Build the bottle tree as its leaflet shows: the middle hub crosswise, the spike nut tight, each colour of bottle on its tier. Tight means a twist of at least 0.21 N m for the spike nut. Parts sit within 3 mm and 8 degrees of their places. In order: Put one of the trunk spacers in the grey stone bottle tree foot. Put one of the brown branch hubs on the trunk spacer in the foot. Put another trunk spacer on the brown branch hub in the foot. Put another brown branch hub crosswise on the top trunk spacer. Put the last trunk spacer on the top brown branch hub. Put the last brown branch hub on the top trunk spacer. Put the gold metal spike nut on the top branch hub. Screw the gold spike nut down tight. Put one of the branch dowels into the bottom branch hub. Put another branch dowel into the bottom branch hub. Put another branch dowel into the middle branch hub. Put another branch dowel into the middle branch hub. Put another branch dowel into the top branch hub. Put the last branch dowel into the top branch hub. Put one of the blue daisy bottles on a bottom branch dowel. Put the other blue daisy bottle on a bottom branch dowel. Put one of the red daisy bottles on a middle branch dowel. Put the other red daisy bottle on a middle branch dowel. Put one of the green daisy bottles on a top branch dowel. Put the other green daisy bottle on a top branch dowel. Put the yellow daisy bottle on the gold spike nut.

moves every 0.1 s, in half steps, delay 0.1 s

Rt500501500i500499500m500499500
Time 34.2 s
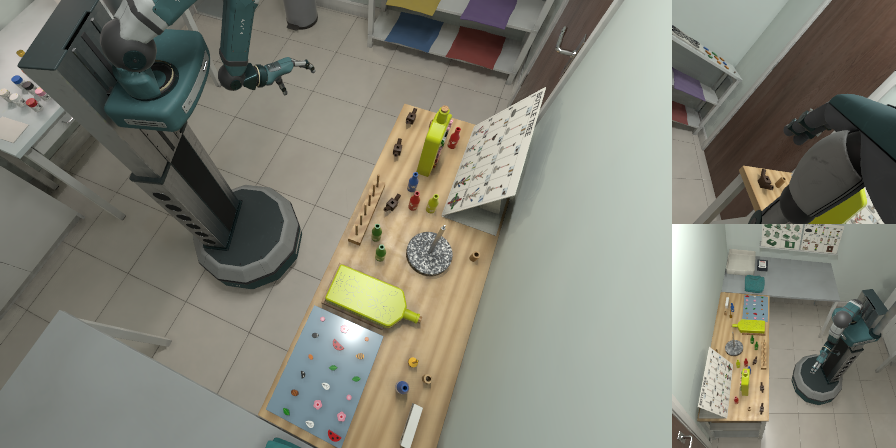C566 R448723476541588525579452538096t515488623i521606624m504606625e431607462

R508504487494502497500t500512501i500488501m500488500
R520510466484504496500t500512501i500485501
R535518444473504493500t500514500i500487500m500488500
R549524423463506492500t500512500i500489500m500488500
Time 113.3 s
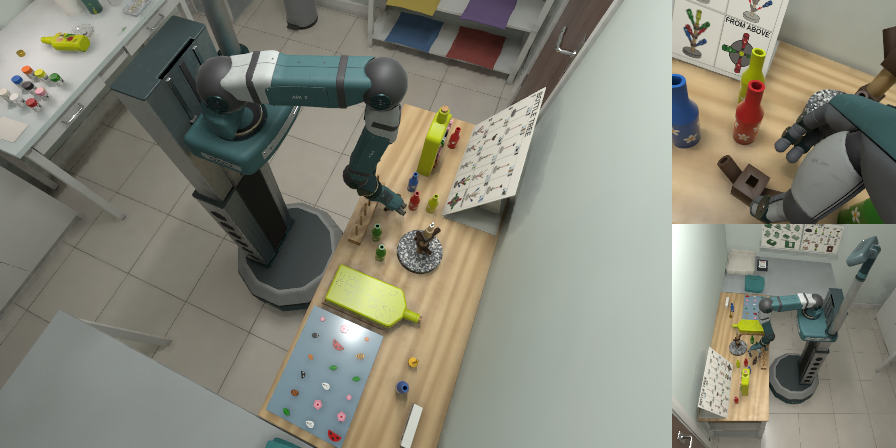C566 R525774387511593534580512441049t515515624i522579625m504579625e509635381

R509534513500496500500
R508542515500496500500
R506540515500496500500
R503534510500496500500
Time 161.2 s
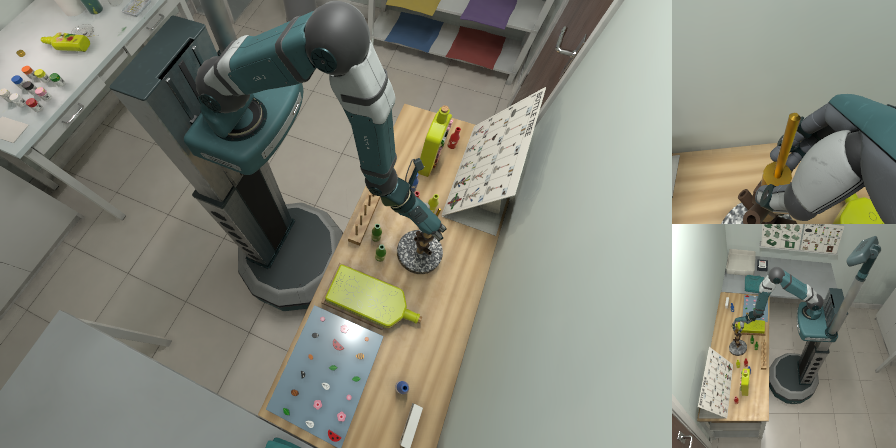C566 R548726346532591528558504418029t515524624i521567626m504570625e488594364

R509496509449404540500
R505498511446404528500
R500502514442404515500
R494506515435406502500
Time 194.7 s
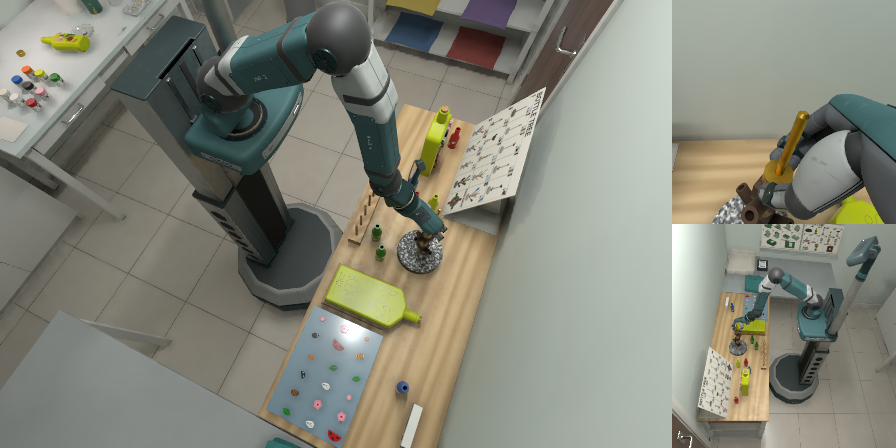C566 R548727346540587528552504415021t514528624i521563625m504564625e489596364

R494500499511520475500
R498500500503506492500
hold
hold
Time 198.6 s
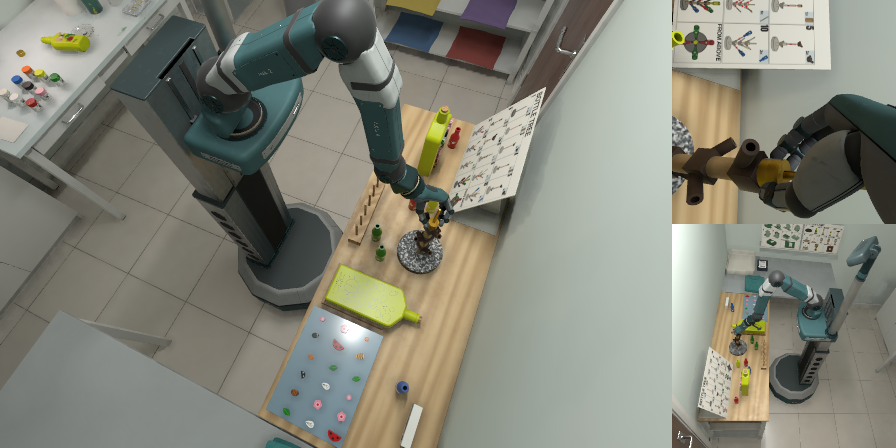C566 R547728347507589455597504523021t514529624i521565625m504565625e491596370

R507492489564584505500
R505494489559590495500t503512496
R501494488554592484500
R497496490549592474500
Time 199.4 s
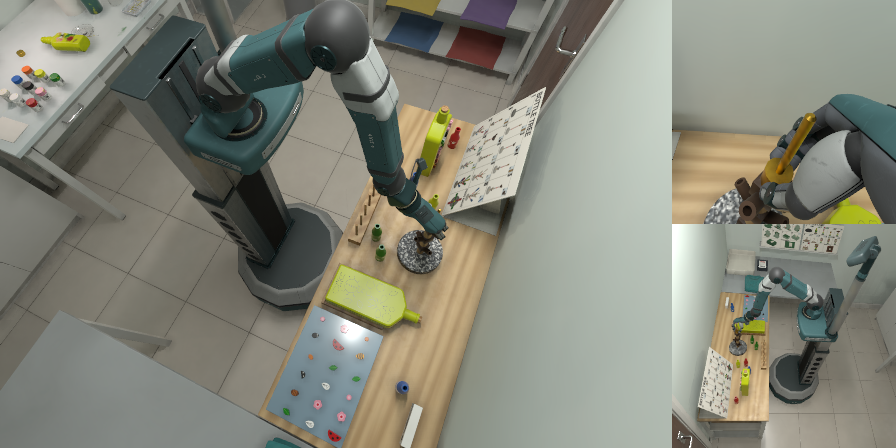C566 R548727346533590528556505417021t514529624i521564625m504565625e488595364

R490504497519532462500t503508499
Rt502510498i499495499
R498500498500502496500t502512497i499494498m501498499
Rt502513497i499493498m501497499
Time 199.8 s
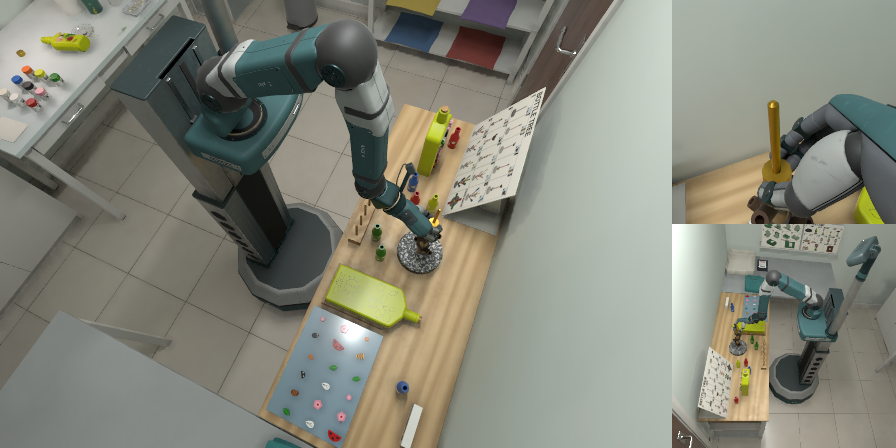C566 R547727346558576528540504408022t515528624i521565626m504565625e491601362

hold
R500498498500498504500t501510497i500495498m500498499
R502496498494490513500t500503499i500498499m500499500
R504492500489480527500t500499500i500501500m500501500
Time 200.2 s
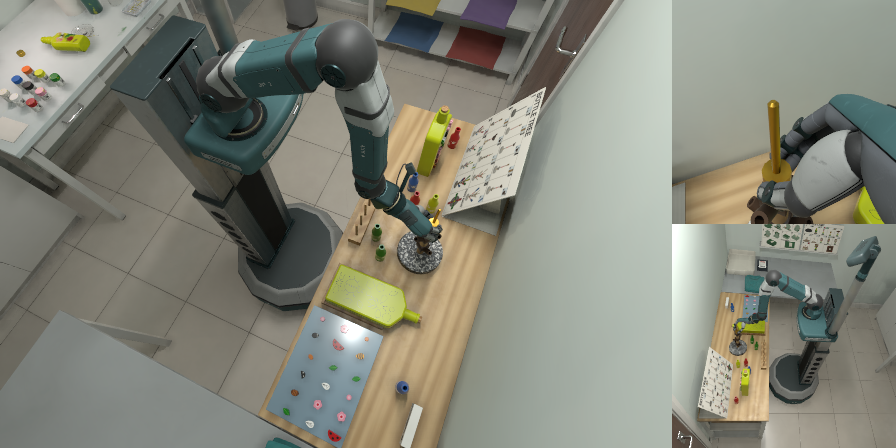C566 R547728346556577528541504409022t515528624i522564625m504565624e491601362

R508490501481466540500t500497500i500504500m500504500
R512488501474450549500t500496500i500505500m500505500
R511490505464432550500m500503500
R511494507458418547500t500498500i500503500
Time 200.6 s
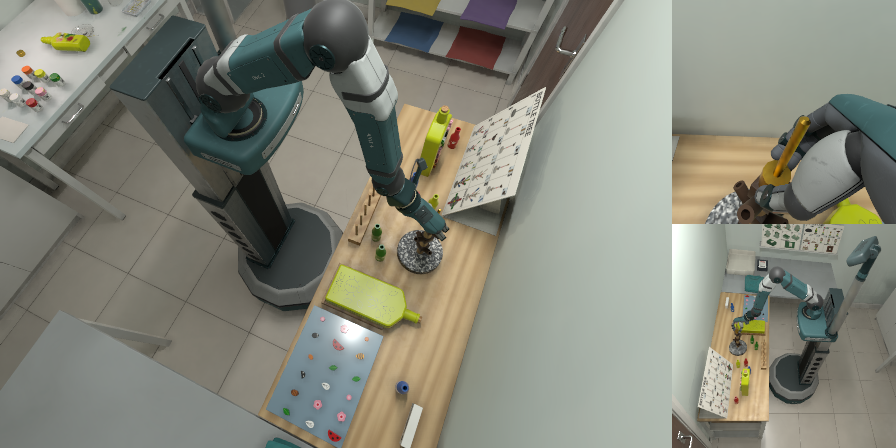C566 R548726346522594526564506424030t516524624i522569625m504569624e488595364

R509498511453410537500m500501500
R505500511451408526500m500501501
R501502512446410514500
R496504514441412503500
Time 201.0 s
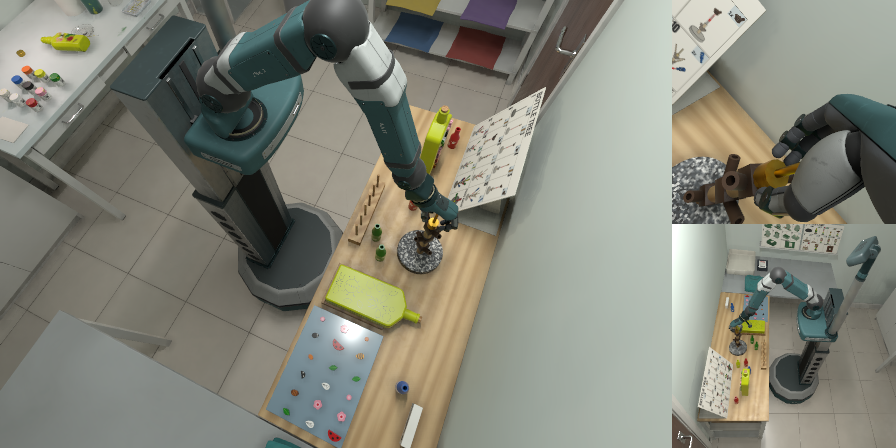C566 R548726347491599492597507477033t515523624i522571625m504570625e488593367

R492508513434416492500
R490512513428424481500
R489514509429438472500m500501500
R489516507435454468500
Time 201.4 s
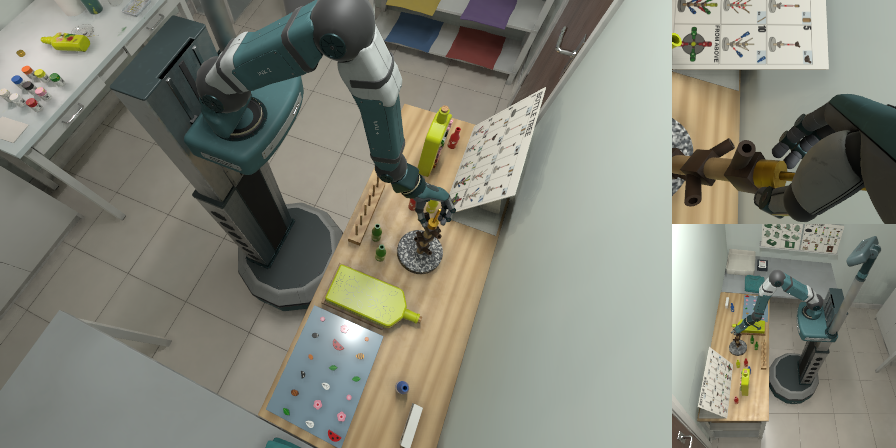C566 R547728348517582446594503533033t516523624i522571625m504570625e490595370

R491510505460476479500
R496504502485492492500
hold
hold
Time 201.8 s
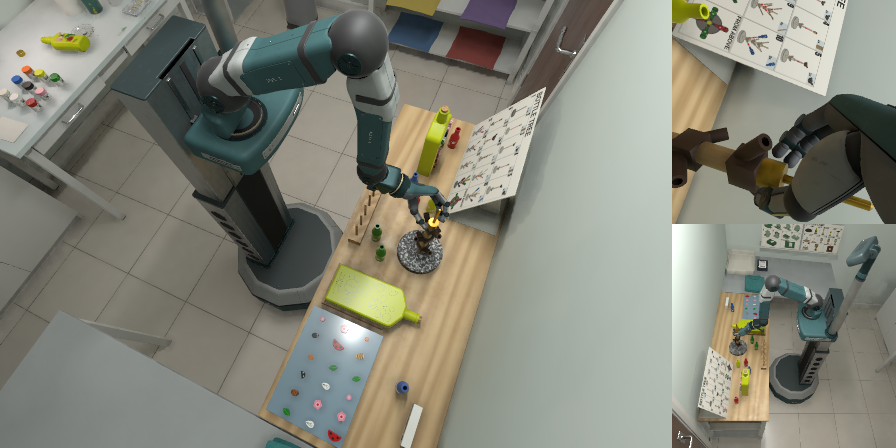C566 R547728348536564432588501547033t516523624i522571625m504571625e496603370

Rt500505500i500496500m500495500
hold
Rt500505500i500496500m500494500
Rt499505500i500496500m500494500
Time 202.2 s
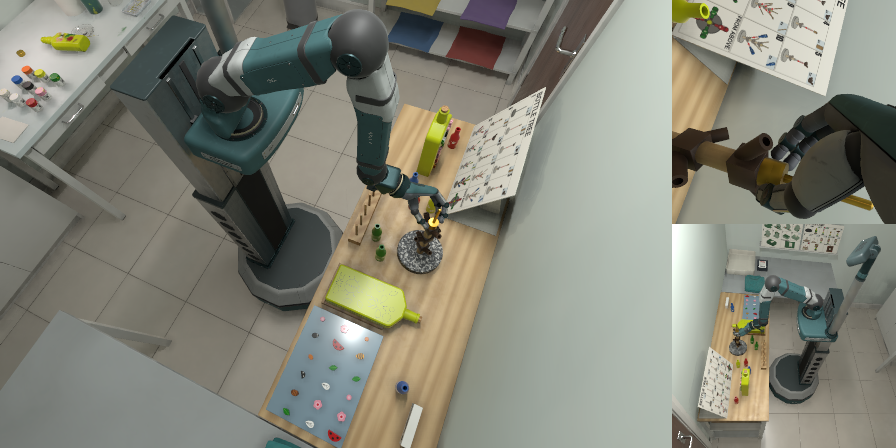C566 R547729348535564432588501547026t516526625i522567625m504567626e496603370

Rt499500500i500496501m500499500
Ri500496500m500500499
Rt500506498i499499499m500496498
Rt501512497i499496498m500494498
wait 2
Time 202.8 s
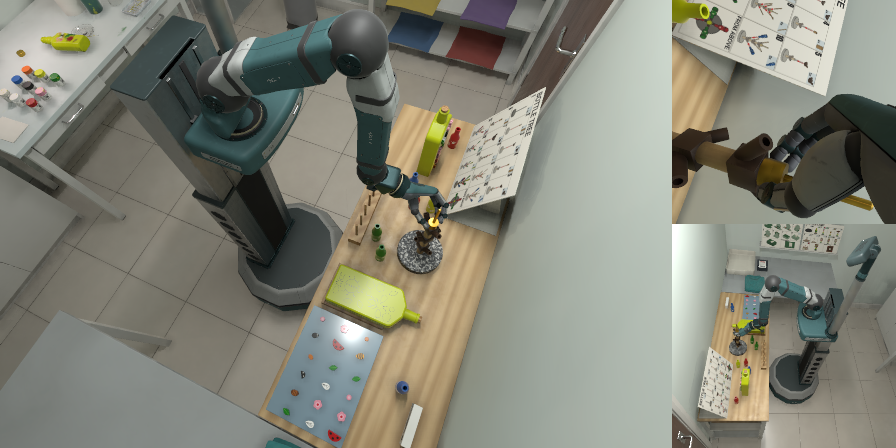C566 R547729348535564432588501547022t516528624i521565625m504566626e496603370

R500498500502502500500
R502498498511506507500
R504496496524514515500
R507494495544530521500
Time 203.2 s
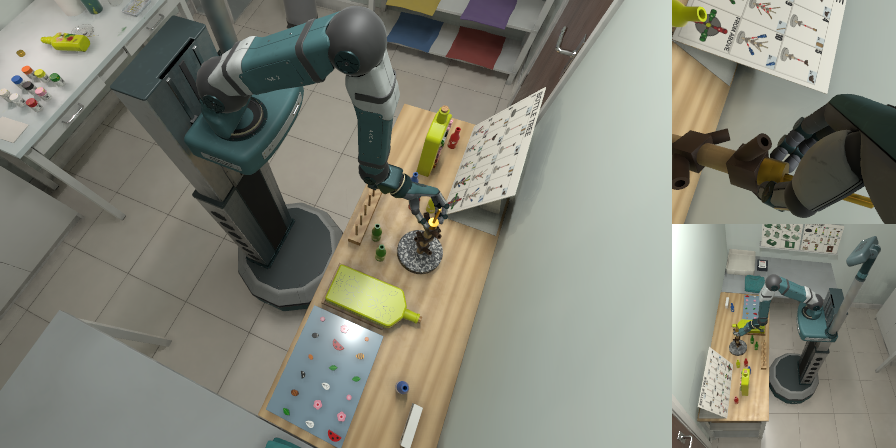C566 R547729348531570435590502544022t515528624i521565625m504565626e495602370

R511492493558544525500t500511497i500494498
R511492491566560524500t501512497i500493498m500494498
R509492489569574516500t501513497
R508492487564584505500
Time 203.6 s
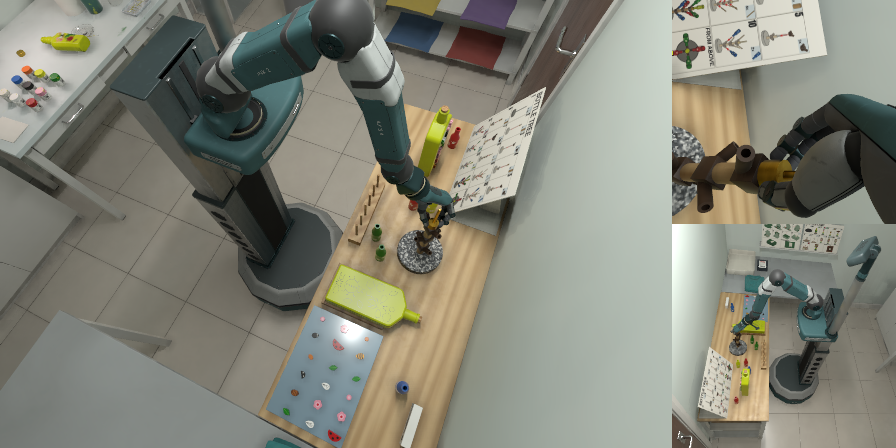C566 R548728347499594466599505510020t515529624i521564625m504564625e490594370

R504496486559588495500
R499496488554592484500
R495498487549592474500
R491500491547588461500t500511497i499496499m501496499
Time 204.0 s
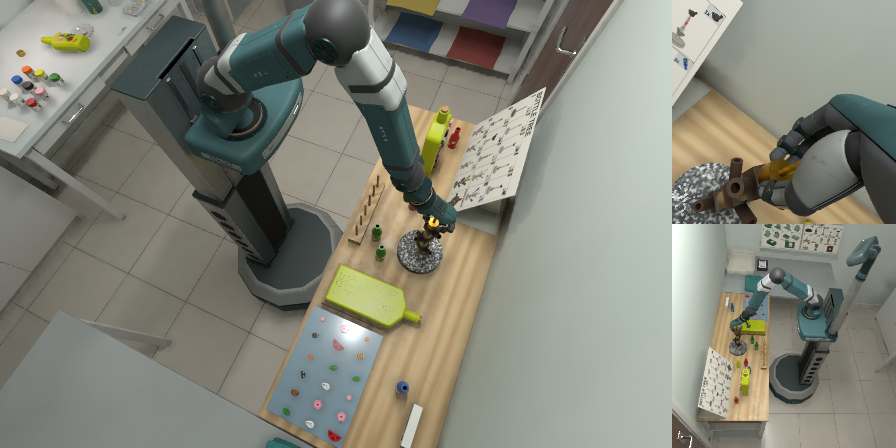C566 R548728347498599512586508449019t516529625i521563625m503564625e488594367

R487502492542582451500t500510497i499497499m501497499
R487504494537570442500t500509497i500498499
R486504496531554441500t500510497i500496499m500496499
R490502497519530462500t501512497i500495499
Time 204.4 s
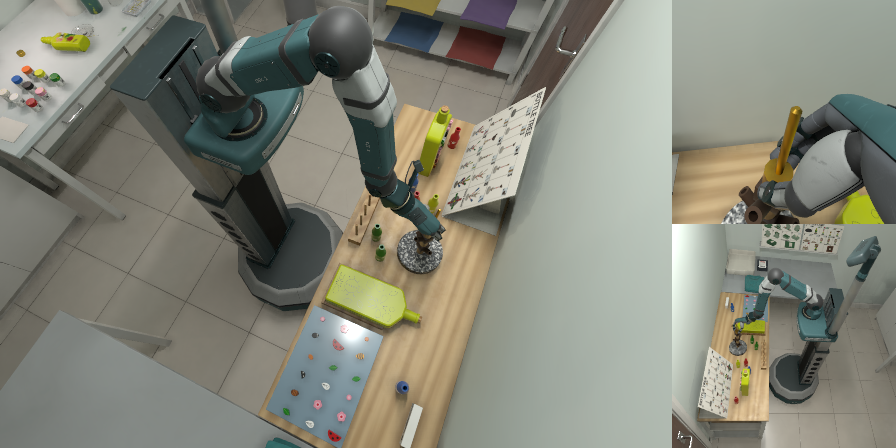C566 R548728346546584529548504412021t515529624i521564625m504565625e489597363

Rt502514496i499494498m500495498
R496500500500502498500
R498500500500500500500m500495499
Rt501512497m500496499
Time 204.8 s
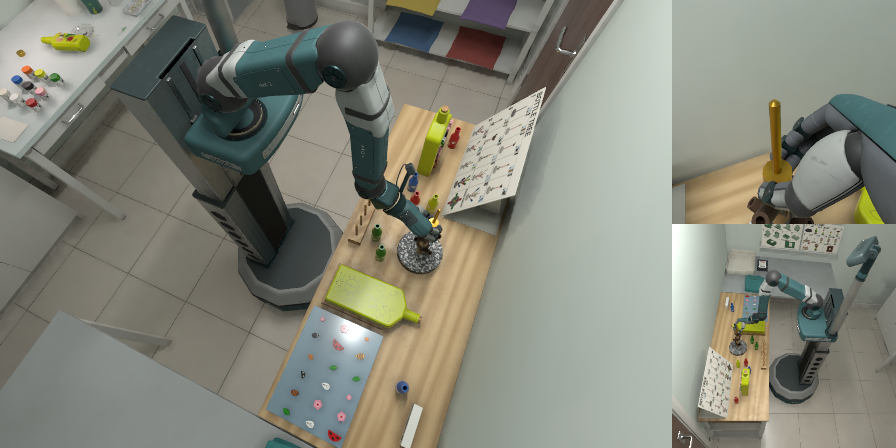C566 R547728346558576528540503408021t515529624i521564625m504565625e492601362

R500496500497494510500t500506499i500498500m500498500
R502494500491484523500t500499500i500501500m500501500
R506490501484470536500t500498500i500503500m500503500
R510488503476454548500t500496500i500504500m500505500
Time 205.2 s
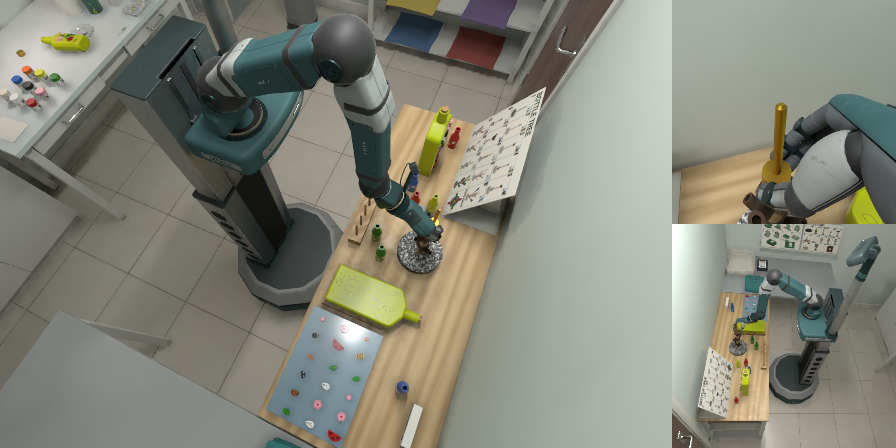C566 R547728346547583529546504412024t515527625i521565625m504565625e490599362

R511490505466436552500i500504500
R513494508460420550500i500502500
R511496509455412539500i500501500m500501500
R507498511450410528500t500499500i500501501
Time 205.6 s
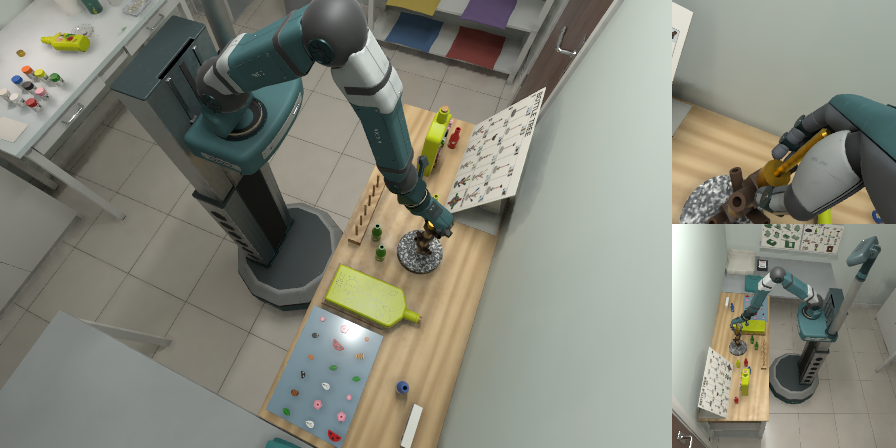C566 R548727346502599516582507443031t515524625i521569625m504570626e487593365

R501500512448408518500m500501500
R496502514443410507500i500501500
R494506513436416495500
R490512513429422484500
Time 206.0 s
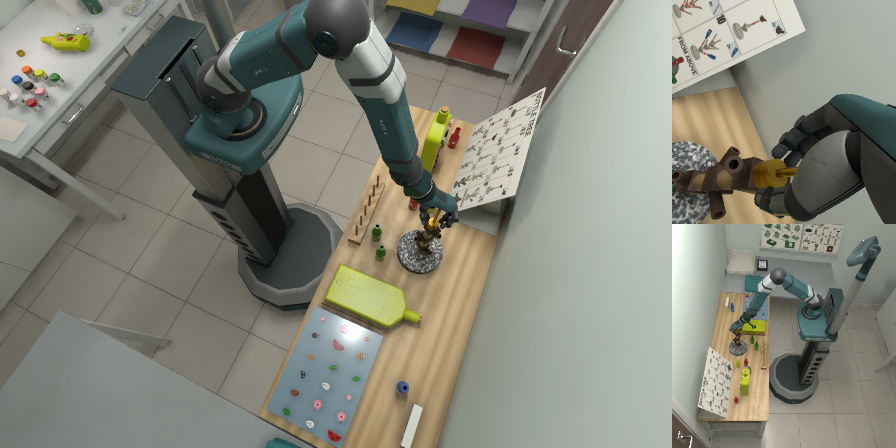C566 R548727347496596472600506503033t515523625i521570625m504571626e488593369

R489516511428434476500
R489516509431448468500
R491512505453470474500
R496506502479488488500
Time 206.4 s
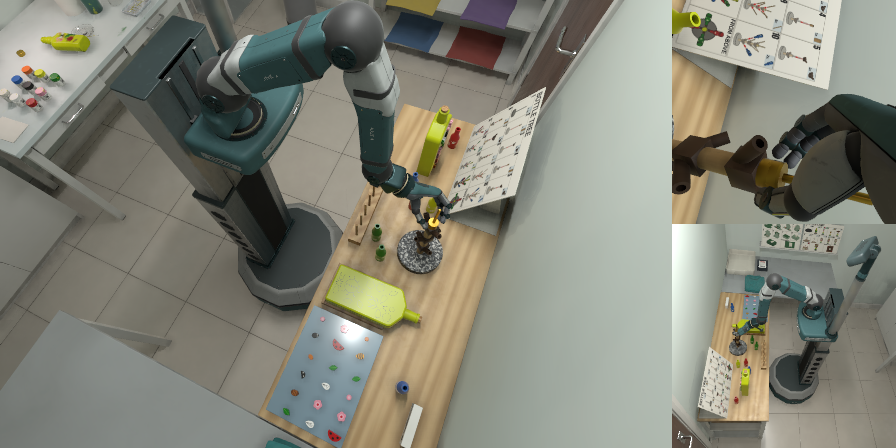C566 R547729348532568435589501545033t515523625i521570625m504571626e494600370

hold
hold
R498500498500500500500t500506500i500495500m500494500
hold
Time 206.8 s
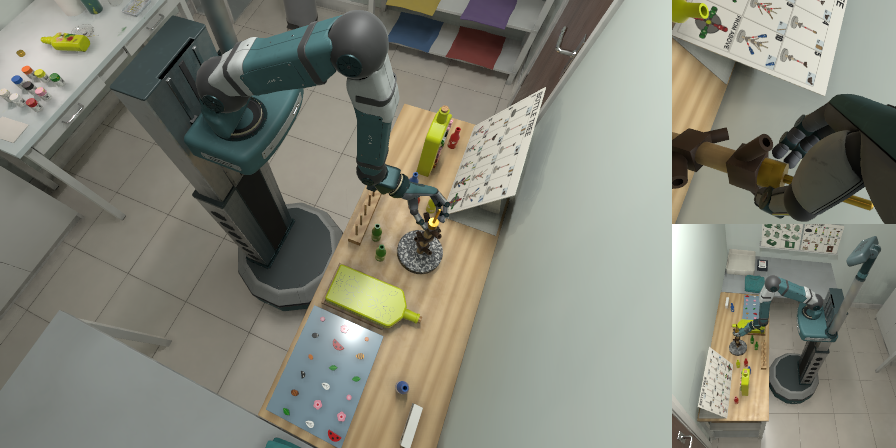C566 R547729348536564432588501547033t515523625i521570625m504571626e496604370

R500500500t500506500i500495500m500494500
Rt500505500i500500499
Rt500503499i500498499m500498499
Rt501508498i500495499m500497499
Rt501513496i500492499m500495498
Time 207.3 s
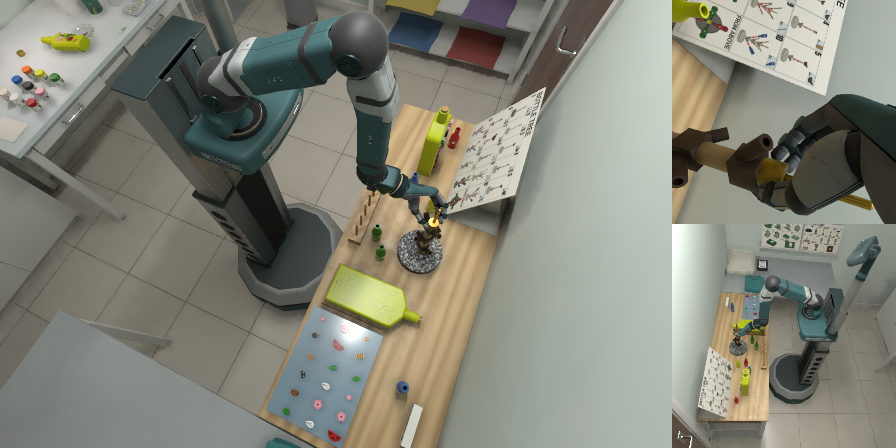C566 R547729348536564432588501547023t515528625i521566625m504566626e496604370

Rt501513496
Ri499492498m501494498
Rt500509498i499494499m501495499
R500498498504502502500
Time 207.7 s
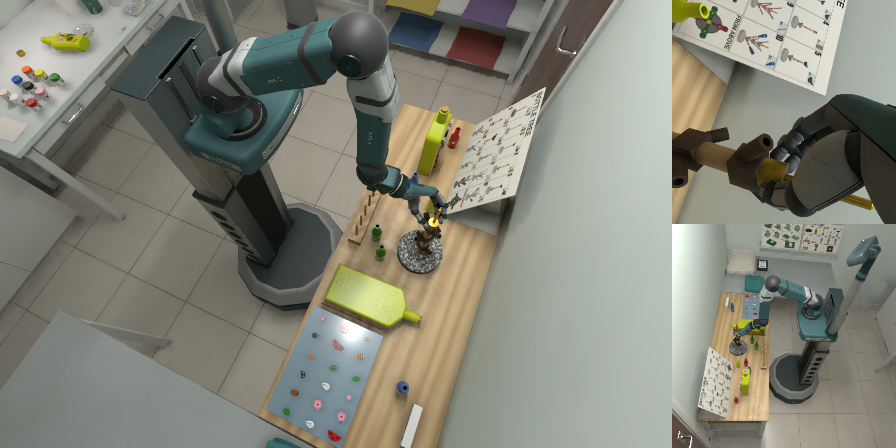C566 R547729348536564432588501547021t515529624i521565625m504565626e496604370

R502496498515508510500m500496498
R507496495528518517500t501510497
R509494493546532523500t501512497i500494498m500496498
R509492491558548525500t501514497i500493498
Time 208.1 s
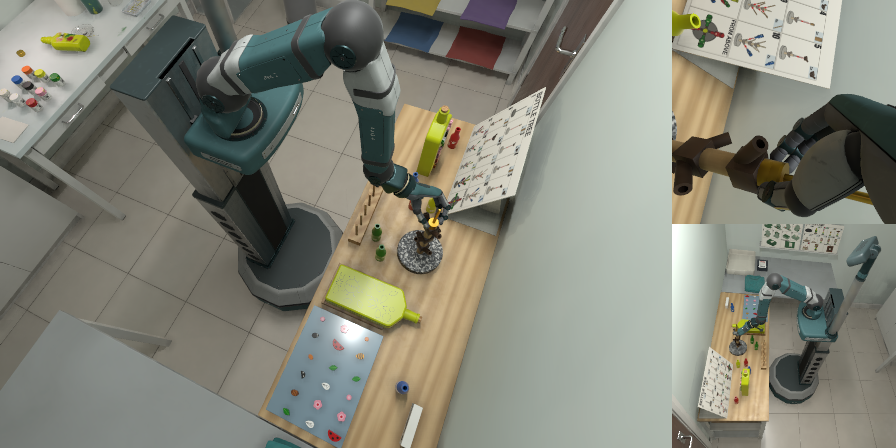C566 R547729348524577440592502539021t515528624i521565626m504564625e494600370

R511492489566564522500t501514496m500496499
R510492487569576514500
R508494487564586503500
R504496486559590493500
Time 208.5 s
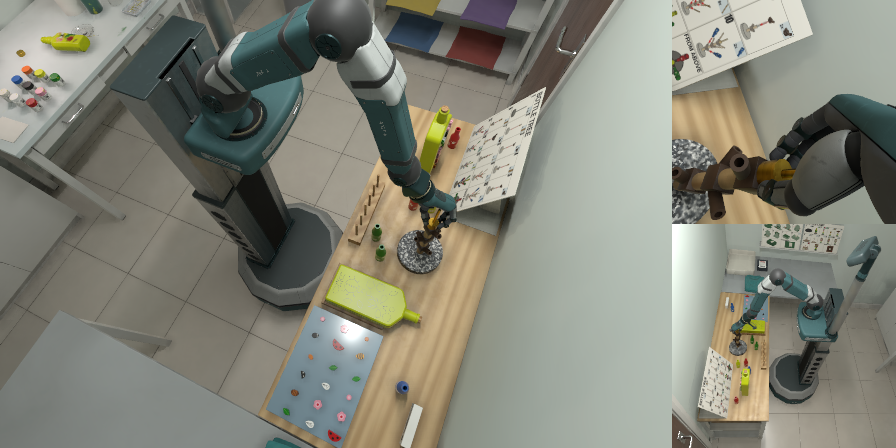C566 R548728347492598481600506492020t516529624i521564625m504564625e489594369

R499496488552592482500
R495498489550590472500
R491500491545588459500
R489502491542580449500
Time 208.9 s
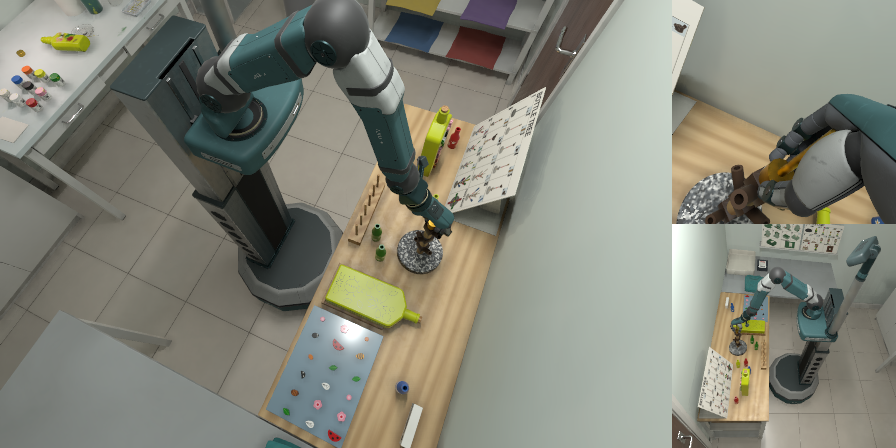C566 R548728347510597521575507434020t515529624i521563625m504565625e488594366

R487502494537568442500i499495498
R486504496529550445500
R490504499516526468500t502514496m500495498
R496502500505508489500
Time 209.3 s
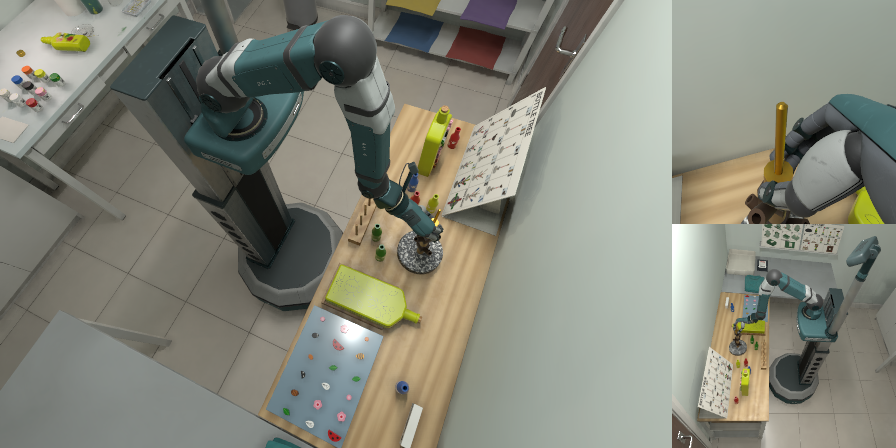C566 R548728346556578528541503409020t515529624i521563625m504565625e491600362

hold
hold
R502496500496492514500t501509498i500496499m500497499
R504494500491480529500t500502500i500499500m500499500
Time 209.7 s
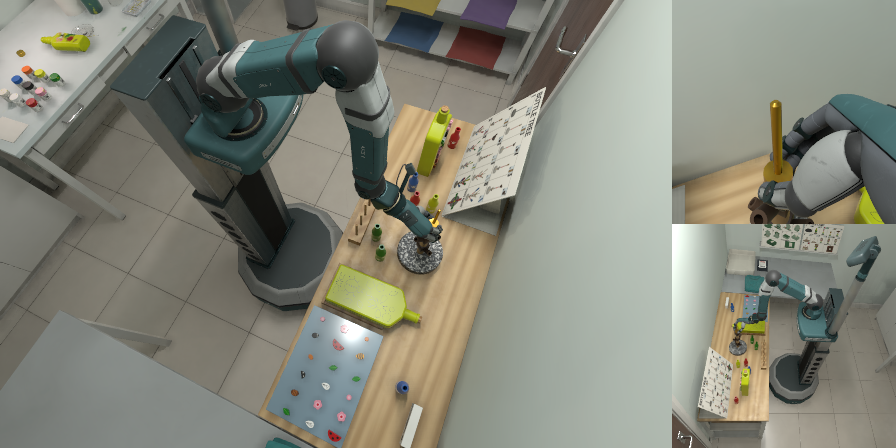C566 R548728346557577528541503409021t515529624i521563625m504565625e492602362

R508490503481464542500t500499500i500502500m500502500
R512488503474448549500t499497500i500504500m500504500
R513490506464432552500t499496499i500506500m500506500
R511494509458418547500t500496499m500504500
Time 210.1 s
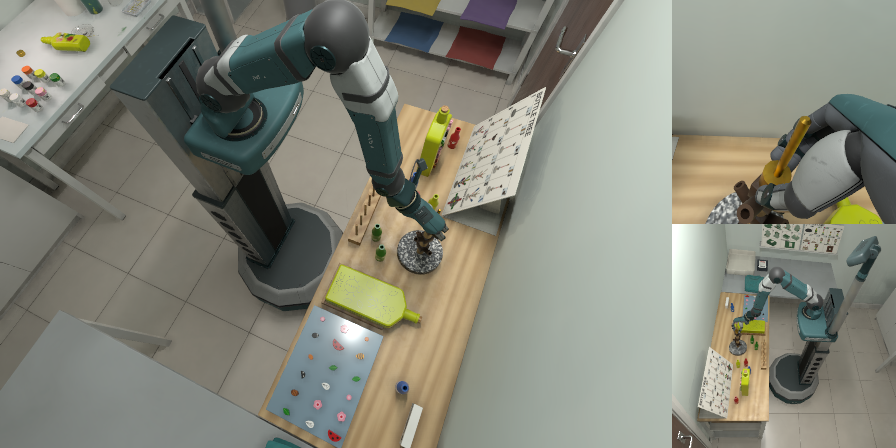C566 R548727346523594526564506424027t515525625i521566625m504568625e488595364

R509498511453410537500t500498499
R505498513451408526500t500499500
R500500514446408516500
R496504514441410505500t500501500
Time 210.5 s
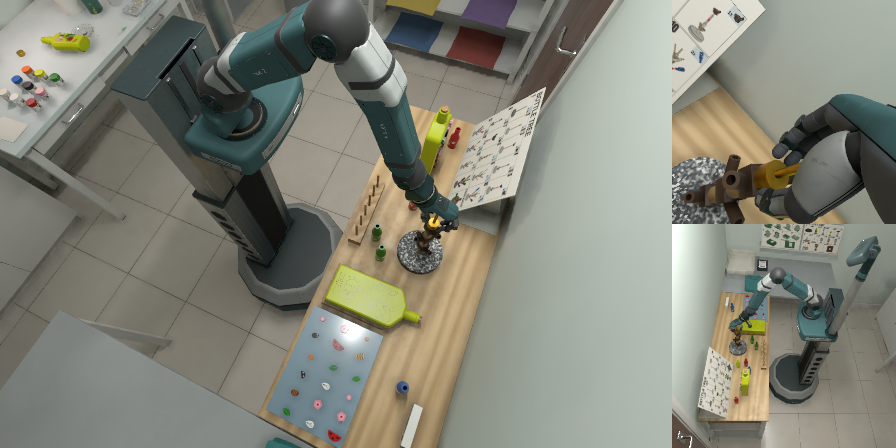C566 R548726347491599493597507477034t515522624i521570625m504570625e488593367

R492508513435416490500
R490512513430426480500
R489516509429438472500
R489516507435454468500
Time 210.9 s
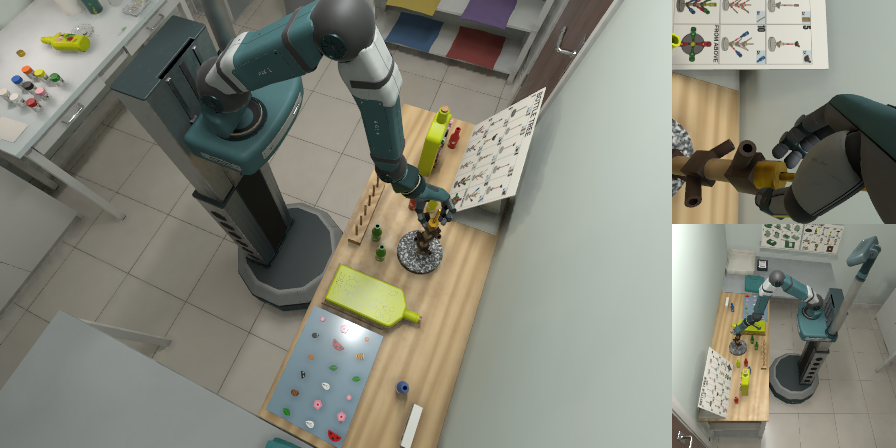C566 R548728348516583446594502533033t515523624i521570625m504571625e491595370

R492510503460474479500
R496504500485492492500
R498500500
hold
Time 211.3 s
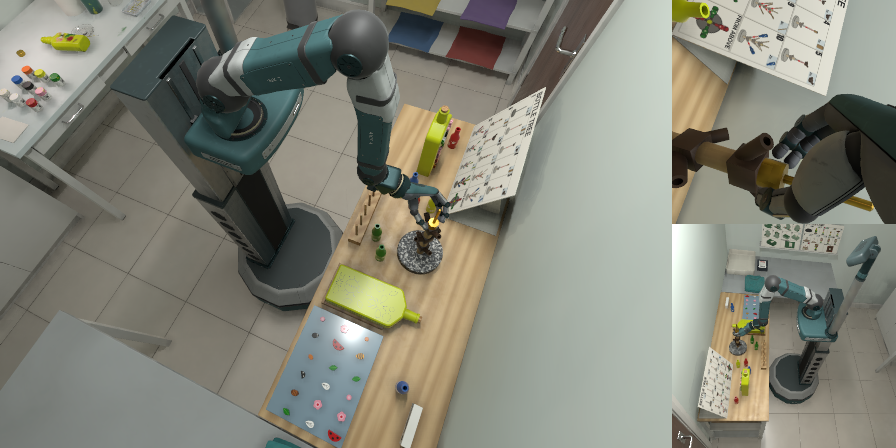C566 R547729348535564432588501547033t515523624i521570625m504571625e496603370

hold
hold
Rt500504500i500495500m500495500
hold
Rt500504500i500495500m500495500
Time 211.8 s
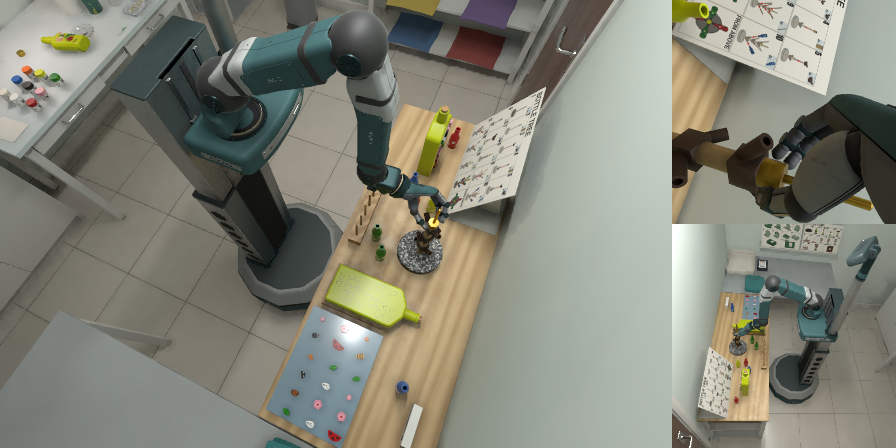C566 R547729348535564432588501547028t515525624i521568625m504568625e496603370

Rt500503500i500495500m500495500
Rt500503500i500501500m500495500
Ri500498499m500499499
Rt501508498i500494498m500499498
Rt501512497i500491498m501497498
hold
Rt501511497i499491498m500495499
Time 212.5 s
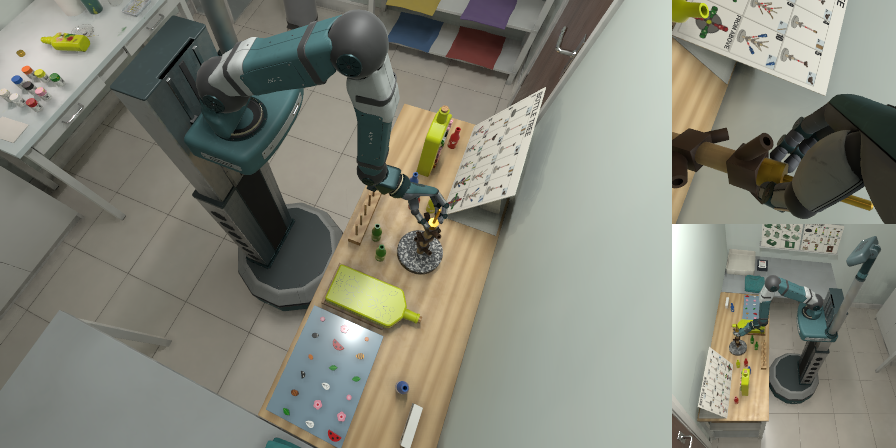C566 R547729348535565432588501547022t515528624i522565625m504565625e496603370

R500500498506504503500t501507498i499494498m500496499
R502496498519510510500
R505494495534522520500t501508498
R507492493549536526500i500495499m500497499
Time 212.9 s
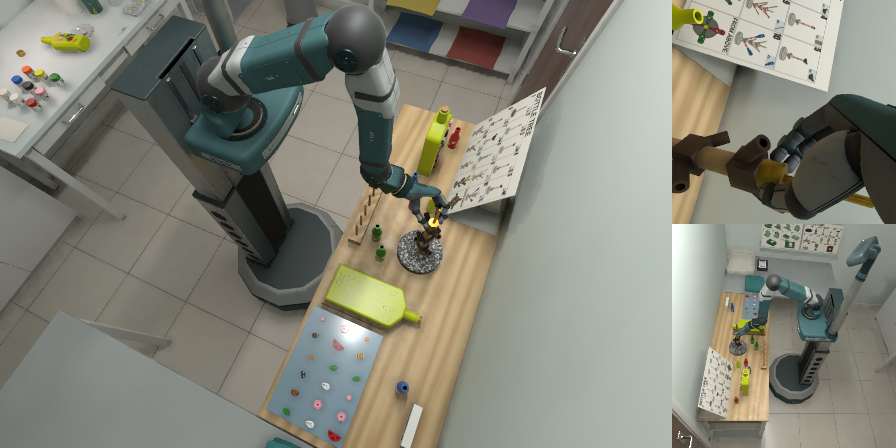C566 R547729348528572437591501542022t515528624i521564625m504564625e495601370

R509492491561552525500t501509498i500494499
R509492489568568520500t501510498i500492498m500496499
R510492487567580512500t501511497
R506494487562586501500
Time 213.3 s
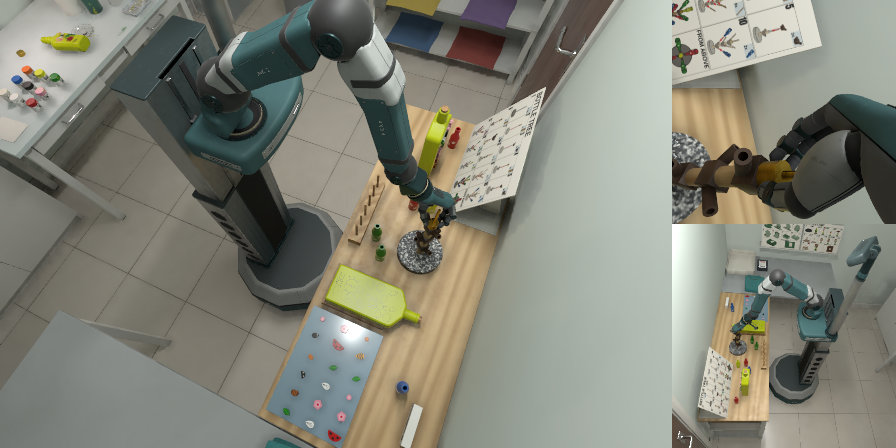C566 R548728347495596472600506503020t516529624i522563625m504564625e490594369

R501496488556590488500t500512497i499492498m500495499
R497496488551592478500i499493498
R493498489548590467500
R489500491546586455500
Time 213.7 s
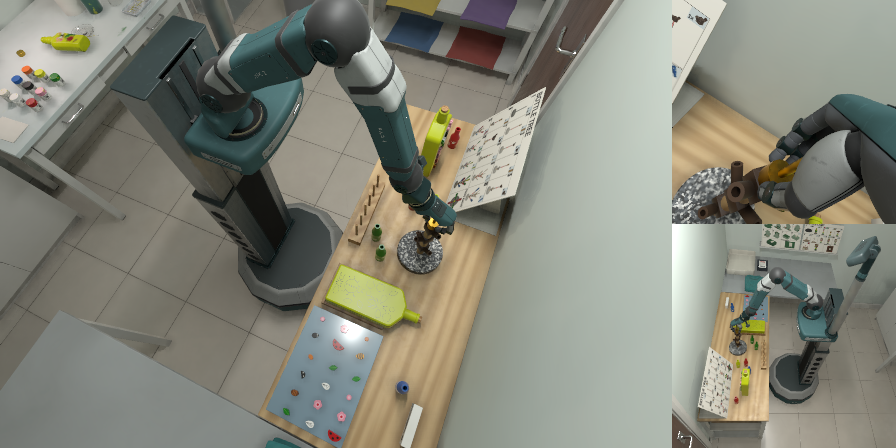C566 R548728347503599516582507443020t515528624i521562625m504564625e488594366

R485502494541578446500
R484504496535564440500
R486506498524542450500
R492504499511520475500
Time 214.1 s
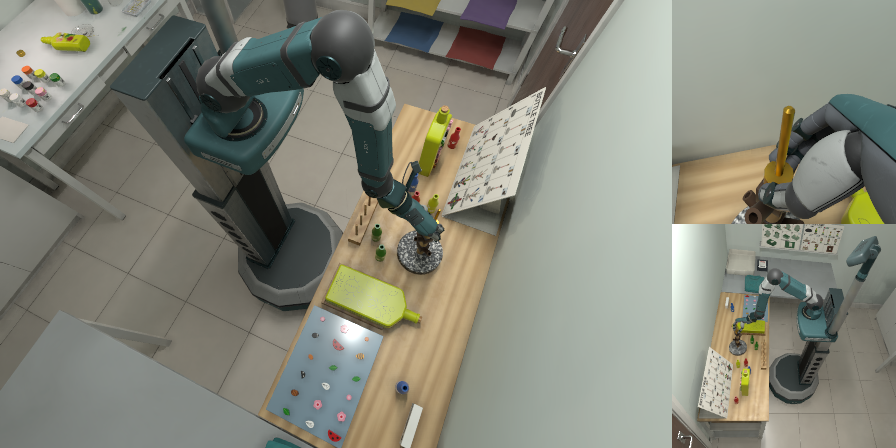C566 R548727346552581528544503410021t514528624i521562625m504565625e490598363

hold
hold
R500500500500500500500t503514496i499494498
hold
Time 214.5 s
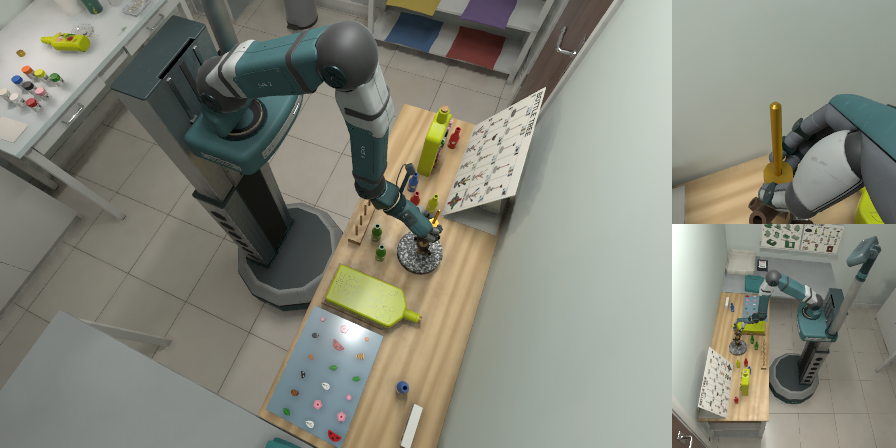C566 R548727346559576528540503408021t514528624i521562625m504564625e492601361

hold
hold
R500500500497494512500t503511497i500495498
R500498502493484525500t501505499i500498499m500498499
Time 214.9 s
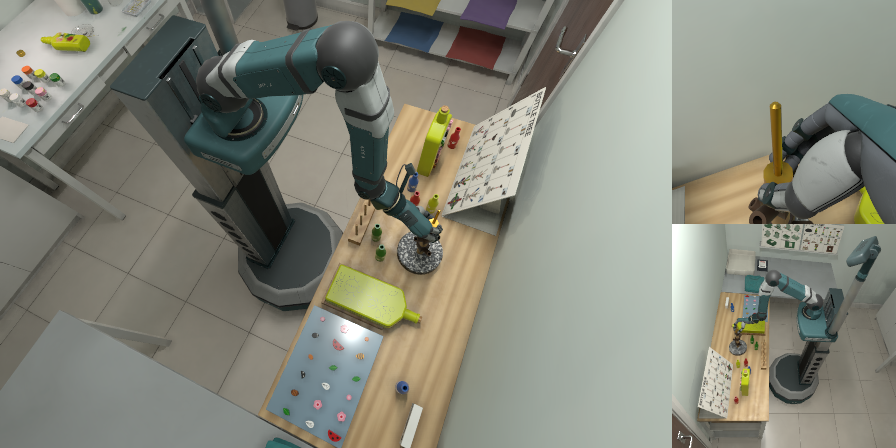C566 R548727346558577528540502409021t514528624i521562625m504564625e492602361

R504494502488474537500t499499500i500501500m500501500
R506492503481462542500t499498500i500503500m500503500
R510492503473448545500t499496500i500505500m500505500
R511494505469436545500t500496500i500506500m500506500
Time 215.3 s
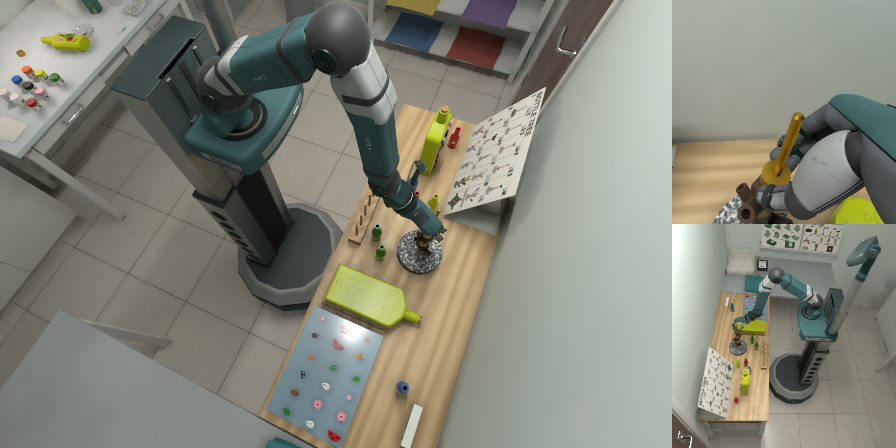C566 R547727346529592527559505419026t515525625i521565625m504566625e488596363

R511496507465430538500t500498500
R507498509462426530500t501500500m500502500
R505500511459424521500
R503500510458424515500
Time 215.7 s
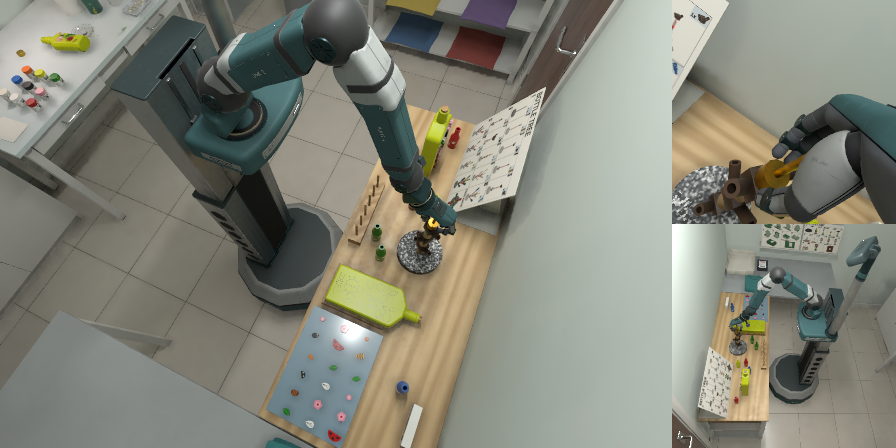C566 R548727346495600506590508457033t515523625i521570625m504571625e488593366

R501504510455426509500
R497506512451430502500
R495508511452438494500
R495506509457448491500
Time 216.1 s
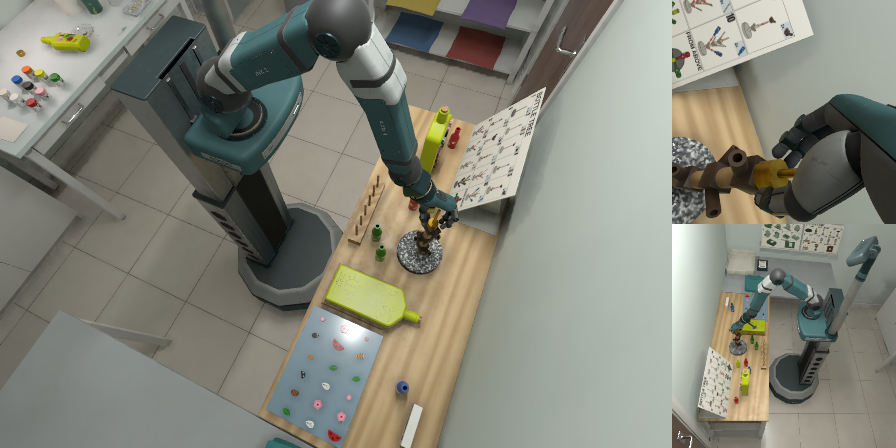C566 R548728347496595468600506507033t515523625i521570625m504571625e489593369

R495504505473470493500
hold
R500500500498498500500
hold
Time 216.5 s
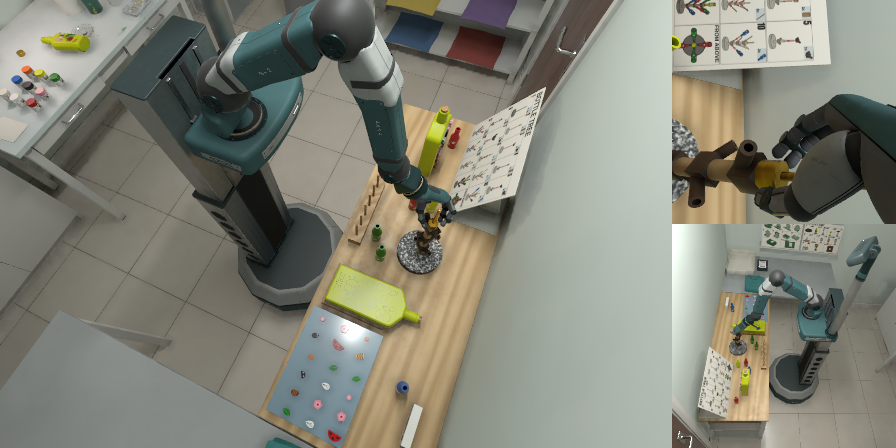C566 R548728347508588454597505525033t515523625i521570625m504571625e490595370

R500500500
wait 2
Rt500506500i500496500m500495500
hold
Rt500506500i500496500m500495500
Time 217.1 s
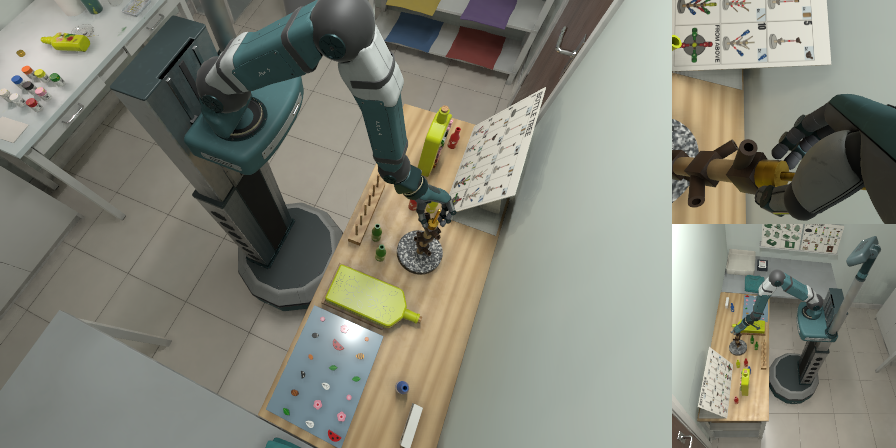C566 R548728347508588453597505525028t515526625i521568625m504568625e490595370

Rt500500499i500496500m500495500
Ri500496500m500495500
Ri500501500m500498500
Rt501513498i499496499m500498499
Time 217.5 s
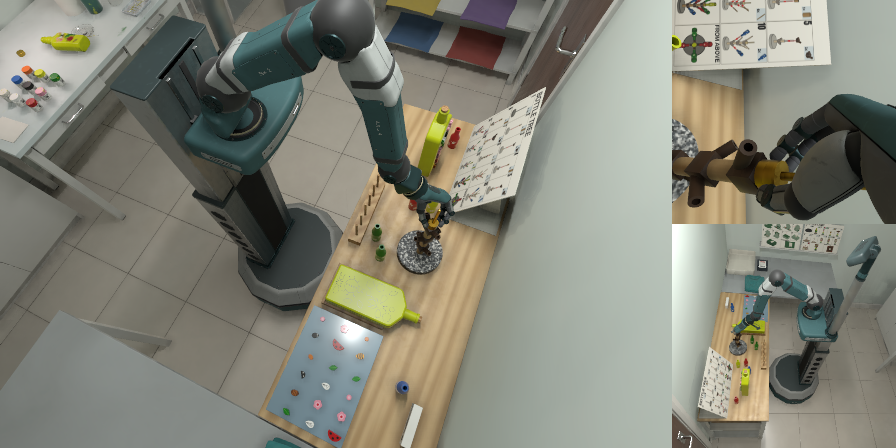C566 R548728347508588453597505525023t515525624i521564625m504563626e490595370

Rt502524493i499489496m500495497
Rt503530490i499483494m501492496
Rm501491496
R502500498512514501500i499483494
